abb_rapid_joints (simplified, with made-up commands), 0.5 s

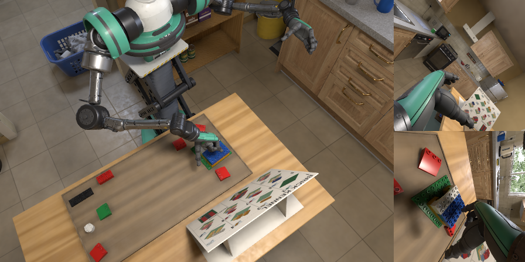R joints 41 46 -48 104 57 -59 -59, 533 -151 976, 56 -21 -80, 6 97 -22, 72, tips 15 -12 123, 15 106 124, 6 44 72, -10 41 63, -21 39 57. L joints -11 44 32 106 -66 46 -149, 475 377 1190, 39 -92 -2, -92 -39 2, 96, tips 15 12 123, 21 -106 124, 4 -106 125, -13 -107 122, -28 -104 102. Torso joints 362. Base. Camera 892 -485 2014, -40 31 -86, 66 75 -4
T_ROB_R: MoveAbsJ [41.2,45.7,-47.8,104.0,56.5,-58.9,-58.6], v10, fine, tool0;
T_ROB_R: g_MoveTo 71.6;
T_ROB_R: Set_thumb [15.0,-11.9,122.7];
T_ROB_R: Set_index [14.7,105.6,123.7];
T_ROB_R: Set_middle [6.1,43.9,72.1];
T_ROB_R: Set_ring [-9.9,41.1,63.3];
T_ROB_R: Set_little [-21.3,39.2,57.3];
T_ROB_L: MoveAbsJ [-11.4,43.8,31.7,105.9,-66.4,45.6,-148.6], v10, fine, tool0;
T_ROB_L: g_MoveTo 96.0;
T_ROB_L: Set_thumb [15.1,12.0,123.1];
T_ROB_L: Set_index [21.1,-105.6,124.2];
T_ROB_L: Set_middle [4.0,-106.2,125.3];
T_ROB_L: Set_ring [-12.6,-106.9,121.5];
T_ROB_L: Set_little [-28.1,-104.4,102.2];
Set_torso [361.7];
Set_base [0.0,0.0,0.0];

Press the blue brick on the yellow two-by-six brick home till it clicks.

T_ROB_R: MoveAbsJ [39.0,44.4,-49.2,101.0,54.8,-55.4,-60.0], v60, fine, tool0;
T_ROB_R: g_MoveTo 70.7;
T_ROB_R: Set_thumb [15.2,-11.8,122.7];
T_ROB_R: Set_index [14.7,105.7,123.7];
T_ROB_R: Set_middle [6.1,43.8,74.4];
T_ROB_R: Set_ring [-9.9,39.9,65.7];
T_ROB_R: Set_little [-21.4,38.9,59.1];
T_ROB_L: MoveAbsJ [-10.7,44.2,30.9,105.2,-66.4,45.5,-148.7], v10, fine, tool0;
Set_base [-0.1,0.0,0.0];
